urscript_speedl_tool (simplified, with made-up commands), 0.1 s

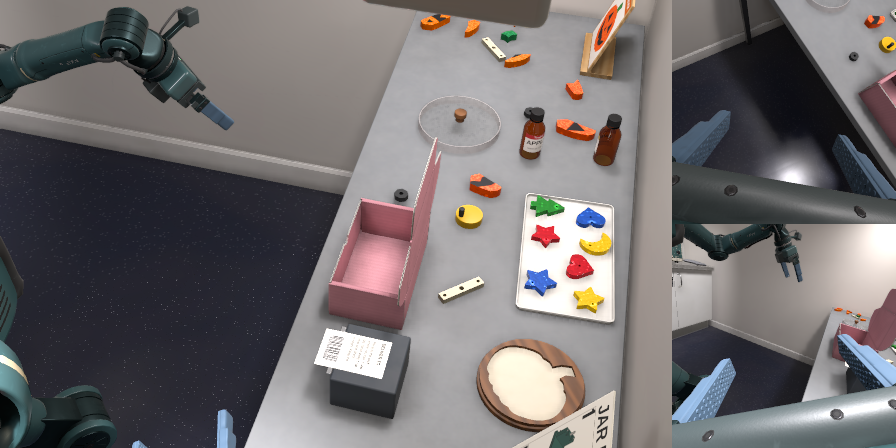R -181 963 591, -7 7 99, 90 -43 10, 110. L -204 916 1192, 48 82 30, 53 0 -85, 110. Base. Camera 1127, 0 71 71, 100 -1 0

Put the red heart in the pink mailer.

right: speedl(in_tool([0.000, 0.000, 0.000, 0.00, 0.00, 0.00]), a=5)
right: rq_move(0)
left: speedl(in_tool([0.000, 0.000, 0.000, 0.00, 0.00, 0.00]), a=5)
left: rq_move(0)
set_base([0.038, 0.055, -0.12])
